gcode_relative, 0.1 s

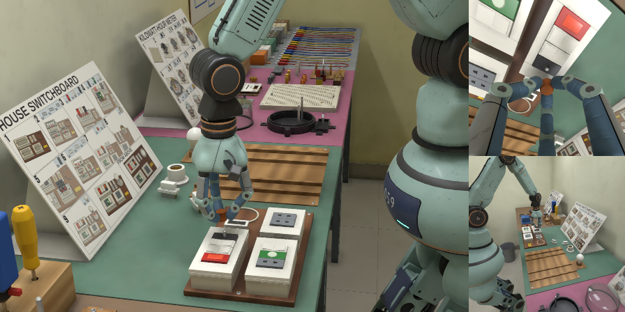R 438 60 92, 1 -2 -100, 90 -43 1, 15, tips 0 -16 147, 14 7 146, -13 8 147. Base. Camera 613 1020 611, -19 -90 -39, -98 22 -3

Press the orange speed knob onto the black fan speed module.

G91 G1 X0.2 Y4.7 Z-3.6 A0.0 B0.0 C0.0 S0.4
